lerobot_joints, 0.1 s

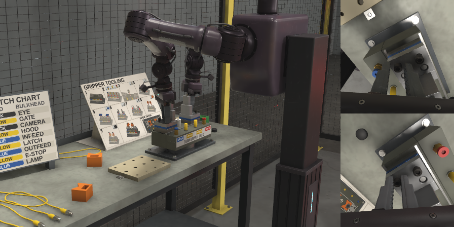R joints 92 37 -104 103 -73 -2 95, 466 -124 139, 4 7 -100, -87 49 1, 12. L joints 103 29 -117 107 -63 8 43, 430 90 140, -5 -8 -100, 84 -54 0, 22. Torso joints 844. Base. Camera -726 1569 657, 59 -77 -25, -79 -61 1
{"right_j1.pos": 91.9, "right_j2.pos": 37.2, "right_j3.pos": -103.7, "right_j4.pos": 103.1, "right_j5.pos": -72.6, "right_j6.pos": -1.6, "right_j7.pos": 94.9, "right_grip.pos": 11, "left_j1.pos": 102.7, "left_j2.pos": 29.3, "left_j3.pos": -117.1, "left_j4.pos": 106.6, "left_j5.pos": -63.4, "left_j6.pos": 8.5, "left_j7.pos": 43.1, "left_grip.pos": 20, "t1.pos": 844.2, "forward.pos": 0.0, "left.pos": 0.0, "turn_left.pos": 0.0}

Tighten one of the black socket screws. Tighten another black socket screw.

{"right_j1.pos": 93.9, "right_j2.pos": 36.6, "right_j3.pos": -105.8, "right_j4.pos": 101.9, "right_j5.pos": -71.3, "right_j6.pos": 1.7, "right_j7.pos": 70.4, "right_grip.pos": 24, "left_j1.pos": 100.9, "left_j2.pos": 31.6, "left_j3.pos": -114.6, "left_j4.pos": 108.4, "left_j5.pos": -64.4, "left_j6.pos": 5.0, "left_j7.pos": 66.7, "left_grip.pos": 25, "t1.pos": 842.5, "forward.pos": 0.0, "left.pos": 0.0, "turn_left.pos": 0.0}
